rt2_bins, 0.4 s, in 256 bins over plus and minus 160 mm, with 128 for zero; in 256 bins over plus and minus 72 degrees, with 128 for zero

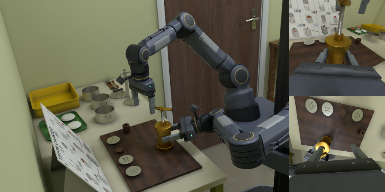R 533 -159 190, -1 0 -100, 25 -97 0, 93. L 483 -96 74, 88 -41 -24, -42 -91 0, 57. Base. Camera 933 917 786, -32 -84 -43, -91 40 -10

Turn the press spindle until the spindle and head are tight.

0 77 129 127 128 128 127 39 128 127 128 128 128 128 151 128 128 128
